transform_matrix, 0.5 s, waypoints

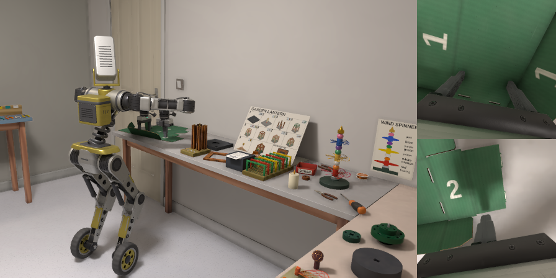R 364 -209 42, 9 -1 -100, -6 -100 0, 0. L 467 51 15, 0 0 -100, -100 6 0, 94. Base. Camera -1573 -1527 620, 86 44 -25, 46 -89 4
right matrix: 0.994 -0.061 0.092 0.364 -0.060 -0.998 -0.007 -0.209 0.093 0.002 -0.996 0.042; gripper: 0.000
left matrix: -0.056 -0.998 0.001 0.467 -0.998 0.056 -0.005 0.051 0.005 -0.001 -1.000 0.015; gripper: 0.094
base: 0.000 0.000 0.000

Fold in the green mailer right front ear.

right matrix: 0.936 -0.081 0.343 0.323 -0.075 -0.997 -0.028 -0.151 0.344 0.001 -0.939 0.028; gripper: 0.001
left matrix: -0.068 -0.998 0.000 0.466 -0.998 0.068 -0.002 0.052 0.002 -0.001 -1.000 -0.003
